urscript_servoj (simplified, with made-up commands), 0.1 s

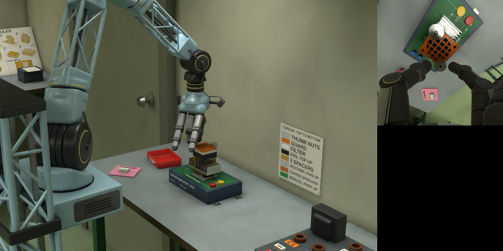R joints -41 26 -35 115 21 45 141, 621 127 184, 1 1 -100, -84 -54 -1, 33, tips 0 -29 176, 30 125 157, 0 27 178, -30 122 160. Torso joints 546. Camera -611 -1433 896, 58 75 -32, 79 -61 0
servoj([-0.7156, 0.4552, -0.6058, 2.0084, 0.3735, 0.7798, 2.4605])
rq_move(200)
set_thumb([0.000, -0.029, 0.176])
set_index([0.030, 0.125, 0.157])
set_middle([0.000, 0.027, 0.178])
set_ring([-0.030, 0.122, 0.160])
set_torso([0.546])

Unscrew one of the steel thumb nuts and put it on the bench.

servoj([-0.7890, 0.4834, -0.6966, 2.0060, 0.4279, 0.7994, 2.7732])
rq_move(211)
set_thumb([0.000, -0.024, 0.176])
set_middle([0.000, 0.023, 0.178])
set_ring([-0.030, 0.125, 0.157])
